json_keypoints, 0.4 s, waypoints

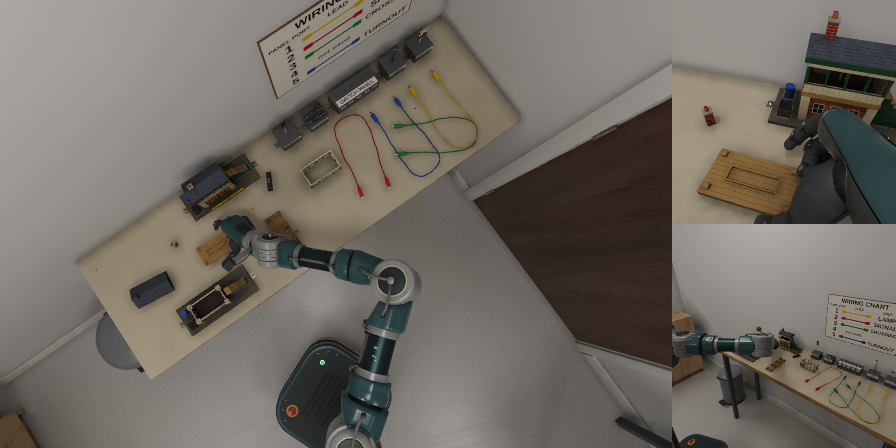R 584 -354 42, 26 46 -85, 89 -46 2, 49, tips 15 3 124, 15 91 125, 7 43 74, -10 40 66, -21 39 60. Base. Camera 276 -451 1277, 6 -9 -99, -84 -54 0
{"arm": {"points": [553.4, -409.5, 143.4, 553.4, -338.0, 41.0, 614.8, -370.0, 42.1], "thumb": [14.7, 2.7, 124.1], "index": [14.8, 90.7, 125.3], "middle": [6.6, 43.1, 74.3], "ring": [-9.7, 40.0, 65.8], "little": [-21.1, 38.8, 59.8]}, "base": [0.0, 0.0, 0.000]}

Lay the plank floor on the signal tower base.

{"arm": {"points": [564.0, -387.1, 120.9, 564.2, -316.5, 18.0, 625.6, -347.4, 19.8], "thumb": [14.7, 4.7, 124.1], "index": [14.8, 89.3, 125.3], "middle": [6.7, 43.2, 73.8], "ring": [-9.8, 40.1, 65.7], "little": [-20.8, 38.8, 59.8]}, "base": [0.1, -0.2, 0.000]}
